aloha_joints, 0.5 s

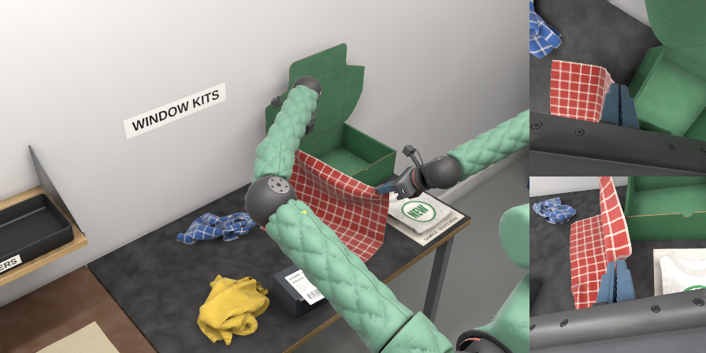R joints -48 122 54 141 49 -57 -96, 651 -191 176, 76 21 -61, 26 -97 0, 2. L joints 108 7 -101 64 98 -86 -110, 954 -112 208, 20 6 -98, 26 -97 0, 1. Torso joints 492. Base. Camera -201 910 1223, 63 -50 -59, -63 -78 -2
[1.885, 0.118, -1.755, 1.109, 1.707, -1.507, -1.913, 0.01, -0.840, 2.126, 0.939, 2.465, 0.856, -0.989, -1.682, 0.02, 0.492, 0.000, 0.000, 0.000]

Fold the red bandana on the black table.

[1.845, 0.122, -1.768, 1.133, 1.677, -1.468, -1.891, 0.00, -0.854, 2.146, 0.856, 2.473, 0.742, -0.964, -1.604, 0.00, 0.491, 0.000, 0.000, -0.001]
